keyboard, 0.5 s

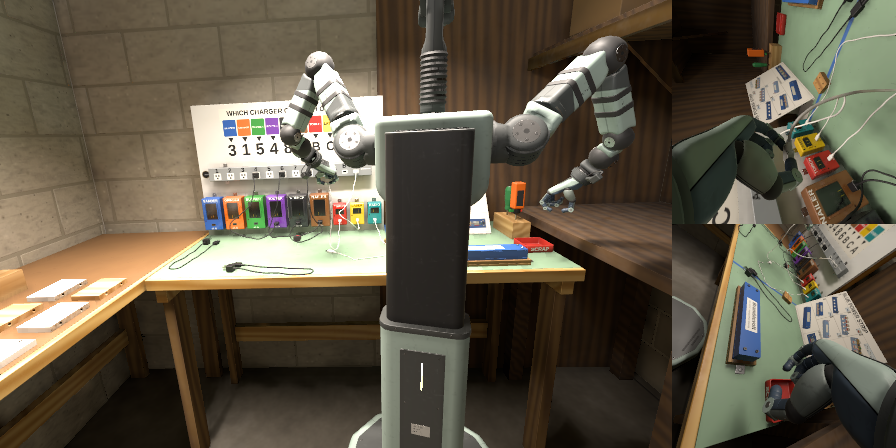R 693 274 1057, 0 100 0, -74 0 68, 14, tips 14 21 90, 14 58 91, 5 37 62, -9 33 55. L -43 182 1305, -12 78 62, -98 0 -18, 6, tips 15 -26 91, 16 -50 92, 5 -38 53, -9 -36 47. Base. Camera 447, -1 25 97, 100 5 0

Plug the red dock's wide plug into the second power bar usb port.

L> d56 r21 w86 k1 e11 x6 thumb -1 8 4 index -1 -6 4 ring 0 0 -1
